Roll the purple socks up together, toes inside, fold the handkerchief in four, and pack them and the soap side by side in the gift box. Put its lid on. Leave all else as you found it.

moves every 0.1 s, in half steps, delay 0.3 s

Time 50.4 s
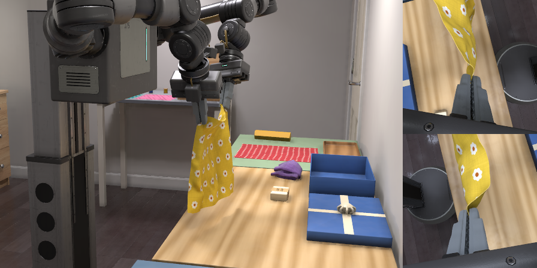C511 R499561578513589544597498476002e446493504 L514560631487589456421518558002e545484717

hold
hold
hold
hold
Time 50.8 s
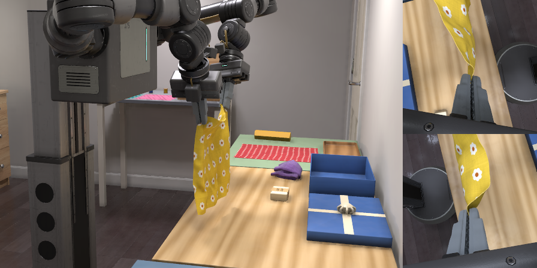C511 R499561578513589544597498476002e446493504 L514560631487589456420518558002e545484717

hold
hold
hold
hold
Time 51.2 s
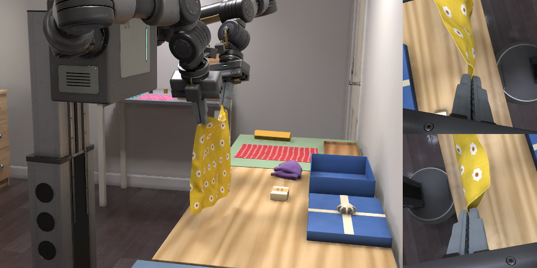C511 R499561578513589544597498476002e446493504 L514560631487589456420518558002e545484717

hold
hold
hold
hold
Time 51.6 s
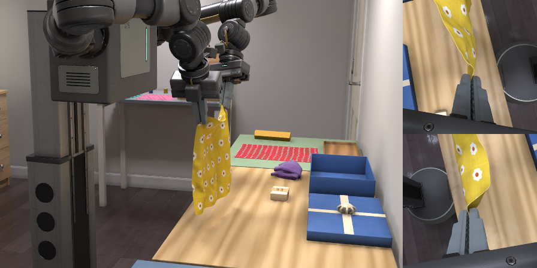C511 R499561578513589544597498476002e446493504 L514560631487589456420518558002e545484717

hold
hold
hold
hold
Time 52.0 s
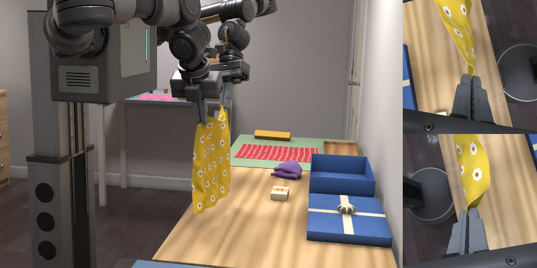C511 R499561578513589544597498476002e446493504 L514560631487589456420518558002e545484717

hold
hold
hold
R532516488494500501500 L533518492506500499500
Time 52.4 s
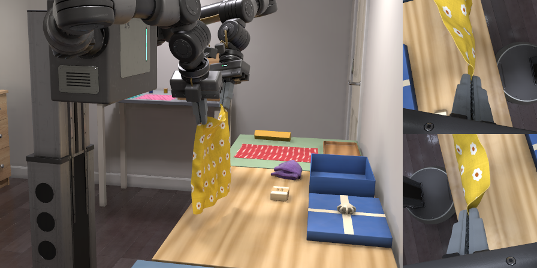C511 R499561578513589544597498476002e446493504 L514560631487589456420518558002e545484717

R567534475492500501500 L568536483508500499500e503514483
R588552469492500501500 L587554477506500499500
R588562471 L589560477
R583568474 L583568476502500498500
R577574475497502493500e546532518 L577574477499498492500
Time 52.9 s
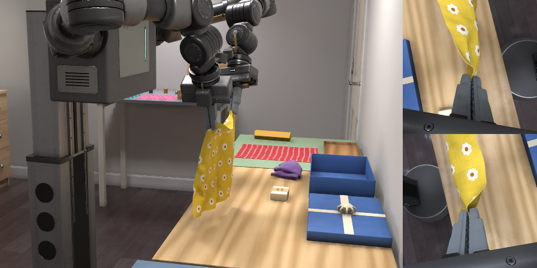C511 R507565576512590541597498476002e452493506 L522565629488590459421516559002e545486715

R579580475486506470500 L575580476496492468500
R581582474476512450500 L579584477492488447500
R577580475477512452500 L577580475492488447500
R573574476483510465500 L573576478494492460500
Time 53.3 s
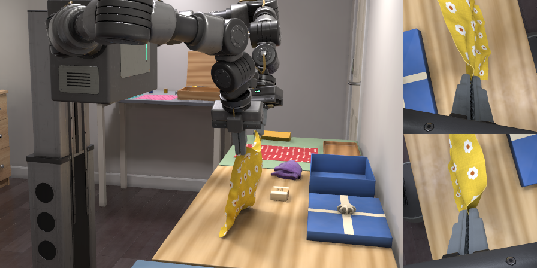C511 R524579571514591539597495476002e463499511 L539580624491591459421519558002e547495712

R569566479490506481500 L567566479498496478500
R560556483 L558556485
R537534489 L537534491
R513512495500500498500
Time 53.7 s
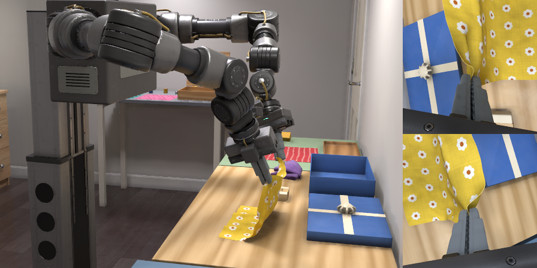C511 R540595566542587525589465472002e466510512 L555596620522587457427544552002e547506706

hold
hold
hold
hold
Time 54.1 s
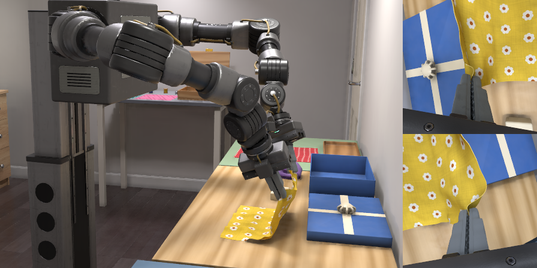C511 R546602564543587524589463472002e470516514 L562602618524587457428546552002e547512703

R485512519502498498500 L481512518498496498500
R464524535504496497500 L455522533496494499500
R438532536503496495500 L431530535493496497500e503524528
R426530526505498493500 L426530526493498497500
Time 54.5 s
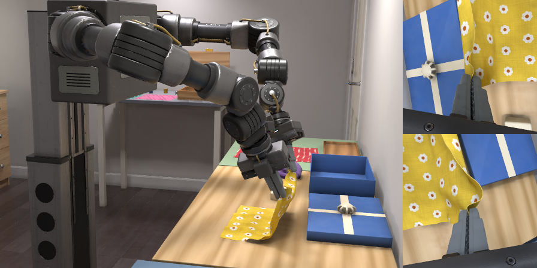C511 R546602564544587524589463472002e470516514 L561602618524587457428546552002e547512703

R426536520505500493500e449532477 L428536520493500495500
R434540515506500491500e450534481 L436540514491500496500
R446544514508500486500 L445546512487500494500
R450548516509500484500 L452550513484500493500
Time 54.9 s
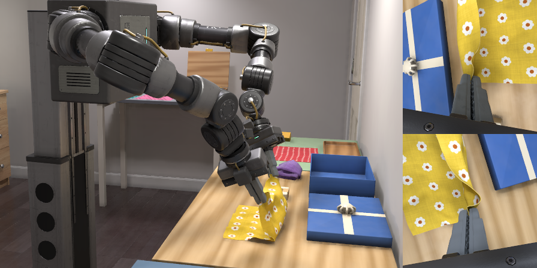C511 R534608571547584527588460473002e464521511 L548608624527584454427550548002e548517708

R456550514508500486500 L456550514486500492500
R459550510504500491500 L460548514491500494500
R465548509503500495500 L465548511
R471548508502500498514 L471548510498500500514
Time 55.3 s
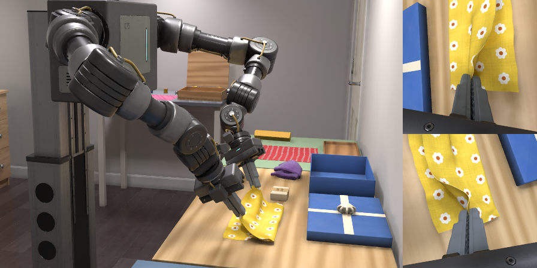C511 R522617574553579531584454471002e453529508 L537617627531579447430557543002e546529712

R478534504 L481534508500500500500
R488516502 L489516506
R494502499 L494502503
R493500497 L495498505
